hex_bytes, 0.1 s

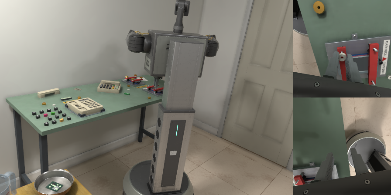R 343 596 2035, 0 100 0, 76 0 -65, 38. L 138 609 1947, -1 100 0, -42 0 91, 17. Base. Camera 692, 4 35 94, 99 -10 0

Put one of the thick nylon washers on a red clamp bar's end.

800800800800800800A82800800800800800800E70800800800
